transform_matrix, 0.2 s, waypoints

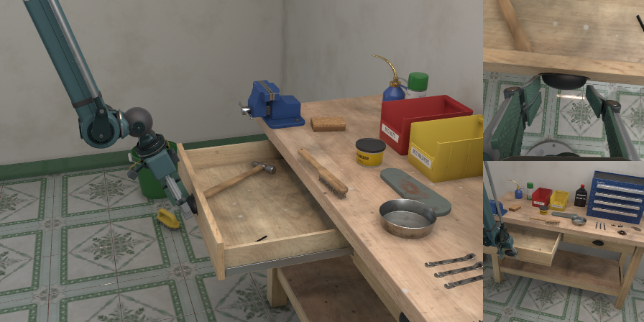R 569 529 46, 25 26 -93, 75 -66 2, 92. Camera 1467 -664 931, -45 77 -45, 87 50 -1
matrix: 0.606 0.753 0.255 0.569 0.707 -0.657 0.261 0.529 0.364 0.022 -0.931 0.046; gripper: 0.092

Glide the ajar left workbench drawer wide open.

matrix: 0.608 0.757 0.242 0.560 0.717 -0.653 0.243 0.520 0.341 0.026 -0.940 0.046; gripper: 0.075
